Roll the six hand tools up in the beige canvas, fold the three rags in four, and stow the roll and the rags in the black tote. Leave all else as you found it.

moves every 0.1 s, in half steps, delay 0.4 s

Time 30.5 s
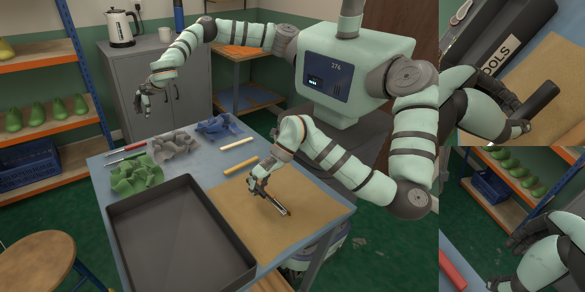C537 R425609446484597482427500568038t513514605i518564605m503564605e484550502 L524632371500600500584500554011t513473604i517450605m504449605e603607342

hold
hold
hold
L501498503
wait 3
L502500501
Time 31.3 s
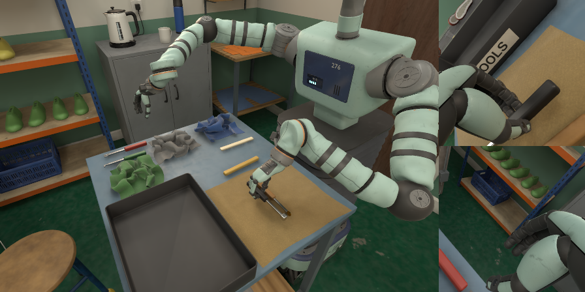C537 R425609446483597482427500568038t513514605i518564605m503564605e484550502 L525634371500600500584500554011t513473604i517450605m504449605e604608342

L502506501500502500500
L503512502
L505514503500502500500
L505512503500504500500
L503508502
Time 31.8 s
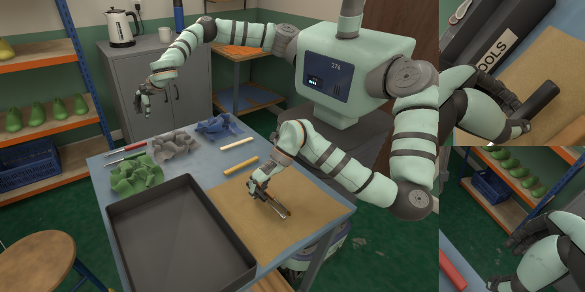C537 R425609446484597482427500568038t513514605i518564605m503564605e484550502 L524634371500600500584500554011t513473604i517450605m504449605e604608342

L502504501
hold
hold
hold
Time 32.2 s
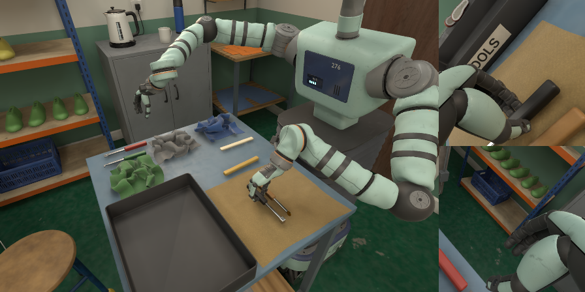C537 R425609446484597482427500568038t513514605i518564605m503564605e484550502 L525638371500600500585500552011t513473604i517450605m504449605e606609343

Lt501490497i500507498m500503499
Lt499500500i500501500m500501500
Lt500501500i500499500m500499500
Lt500501500i500498500m500498500
Lt500501500i500498500m500497500
Lt500502500i500497500m500497500
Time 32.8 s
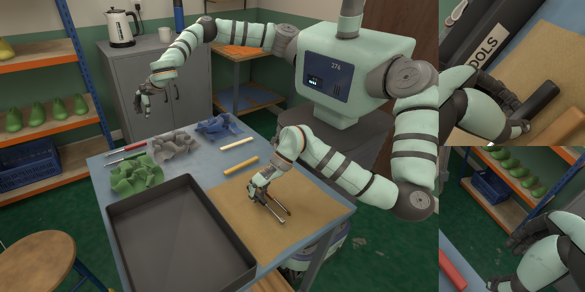C537 R425609446484597482427500568038t513514605i518564605m503564605e484550502 L525638371500600500585500552011t513473605i517450606m504449605e606610343

Lt500506500i500493500m500494500
Lt500505500
hold
hold
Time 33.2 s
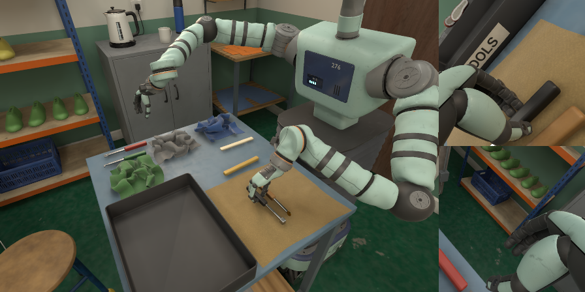C537 R425609446483597482427500568038t513514605i518564605m503564605e484550502 L525638371500600500585500552016t512476605i517447606m504447605e606610343

hold
hold
hold
hold
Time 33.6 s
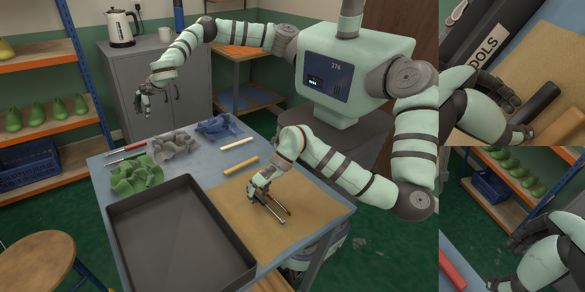C537 R425609446484597482427500568038t513514605i518564605m503564605e484550502 L525638371500600500585500552027t512481605i517441606m504441605e606610343

L502488501
L502478501
L502466501
L502458501500502500500
L500458507500508500500
L499464513500514500500
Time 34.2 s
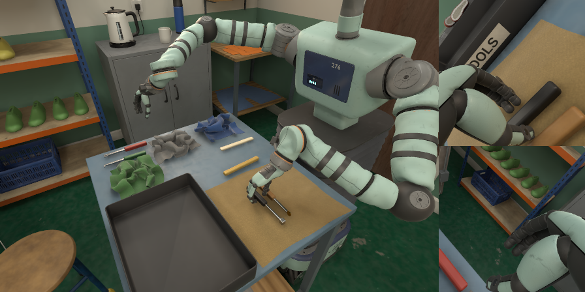C537 R425609446484597483427500568038t513514605i518564605m503564605e484550502 L525638371500600500585500552027t512481605i517440606m504441605e606609343

L496478521500522500500
L495488527500530500500
L495492527500532500500
L495494527502532501500
